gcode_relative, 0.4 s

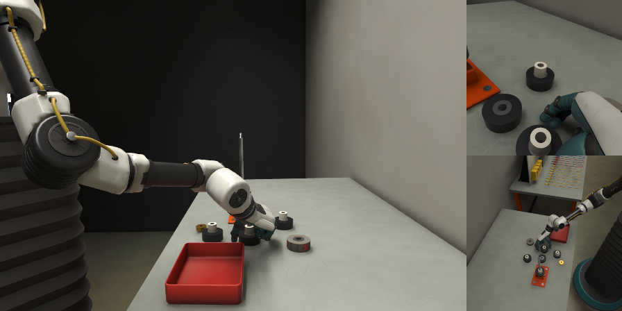R 446 -394 20, 20 46 -86, 92 -39 0, 73, tips 15 3 124, 24 91 125, 6 91 125, -10 41 66, -22 40 59. Base. Camera -146 -886 344, 73 67 -14, 67 -74 -3

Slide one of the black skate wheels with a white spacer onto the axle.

G91 G1 X-0.3 Y-0.3 Z0.0 A0.0 B0.0 C0.0 S53.7
M100 (thumb) -0.2 11.7 0.0
M100 (index) 0.1 -10.8 0.0
M100 (middle) 0.0 -10.7 -0.8
M100 (ring) 0.0 0.0 -2.1
M100 (little) 0.9 0.0 -1.1
